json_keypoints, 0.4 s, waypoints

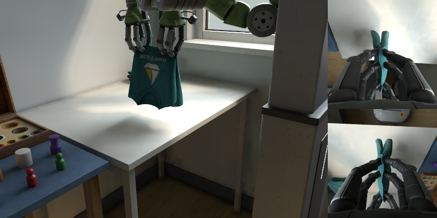R 372 -92 265, 12 0 -99, -8 100 -1, 1, tips 18 -5 146, 18 12 147, -18 8 148, -18 -9 148. L 503 -83 267, -12 -2 -99, 8 -100 1, 2, tips 18 5 146, 18 -13 146, -18 -9 147, -18 9 148. Base. Camera -290 725 455, 61 -71 -36, -77 -64 -3
{"right": {"points": [357.2, -92.3, 384.0, 372.5, -103.0, 265.0, 370.9, -81.5, 264.8], "thumb": [18.2, -5.2, 146.4], "index": [18.4, 12.3, 146.9], "middle": [-18.4, 8.1, 147.8], "ring": [-18.4, -8.7, 148.2]}, "left": {"points": [517.1, -81.0, 385.7, 503.8, -94.1, 266.7, 502.2, -72.6, 266.5], "thumb": [18.0, 4.6, 146.1], "index": [18.4, -13.1, 146.3], "middle": [-18.4, -9.2, 147.2], "ring": [-18.4, 8.5, 147.8]}, "base": [0.0, 0.0, 0.000]}

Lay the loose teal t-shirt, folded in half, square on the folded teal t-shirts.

{"right": {"points": [360.9, -106.3, 385.0, 378.3, -116.7, 266.3, 373.6, -97.3, 265.6], "thumb": [18.2, 28.0, 122.8], "index": [18.4, -34.5, 111.2], "middle": [-18.4, -40.7, 107.0], "ring": [-18.4, 41.4, 106.6]}, "left": {"points": [516.7, -70.0, 385.9, 506.1, -86.7, 267.1, 501.5, -67.3, 266.5], "thumb": [18.1, -28.0, 122.8], "index": [18.4, 33.1, 111.9], "middle": [-18.4, 38.7, 108.2], "ring": [-18.4, -40.0, 107.1]}}
